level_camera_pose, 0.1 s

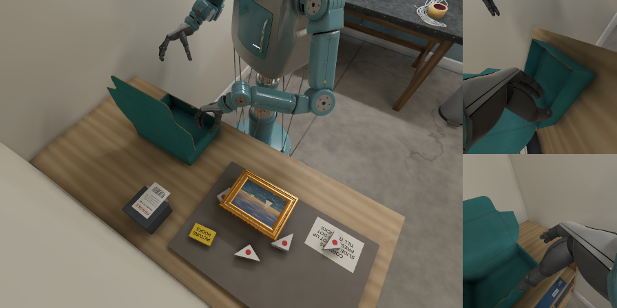R -235 690 892, -4 62 -78, -100 2 7, 96, tips 15 -12 123, 21 106 124, 4 106 125. L -107 817 621, -27 87 -42, 83 0 -55, 36, tips 15 -21 124, 21 -72 125, 4 -72 126. Base. Camera 922, -1 85 52, 100 1 0
R441673473496562422400502507096t500500500i500500500m500500500 L473704405473587458583500445036t500500500i500500500m500500500 B500500500

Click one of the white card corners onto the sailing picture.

L473706404473587458583500445036m500501499
